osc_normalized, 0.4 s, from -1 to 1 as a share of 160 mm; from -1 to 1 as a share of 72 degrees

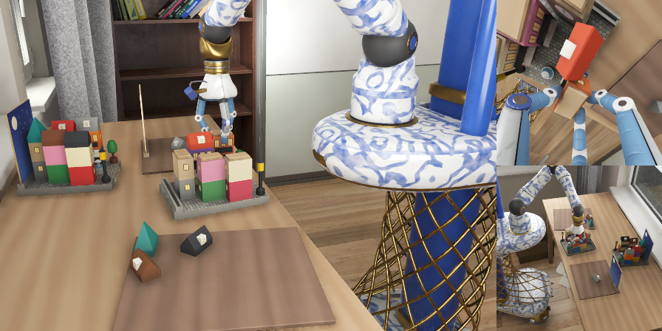R 405 -156 129, 0 1 -100, 9 -100 -1, 32, tips 0 -36 147, 15 10 146, -15 10 146. Base. Camera 617 835 447, -26 -89 -37, -96 28 -1

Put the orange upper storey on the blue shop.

[0.026, 0.010, -0.058, 0.021, 0.017, 0.008, 0.76, 0.000, 0.000, 0.000, 0.000, 0.000, 0.000, 0.000, 0.000, 0.000, 0.000, 0.000, 0.000]
